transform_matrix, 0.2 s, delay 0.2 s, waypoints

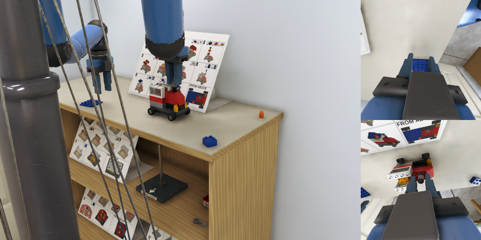R 456 93 129, 0 0 -100, 2 -100 0, 24. L 364 383 71, 0 0 -100, -100 -7 0, 40. Base. Camera -445 -738 458, 69 62 -36, 66 -75 -3
right matrix: 1.000 0.016 0.000 0.456 0.016 -1.000 0.003 0.093 0.000 -0.003 -1.000 0.129; gripper: 0.024
left matrix: 0.071 -0.997 -0.003 0.364 -0.997 -0.071 -0.003 0.383 0.003 0.003 -1.000 0.071; gripper: 0.040
base: 0.000 0.000 0.000

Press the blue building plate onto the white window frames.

right matrix: 1.000 0.007 0.001 0.469 0.007 -1.000 -0.004 0.078 0.001 0.004 -1.000 0.169
left matrix: 0.167 -0.986 -0.003 0.354 -0.986 -0.167 0.003 0.441 -0.003 0.002 -1.000 0.061; gripper: 0.079
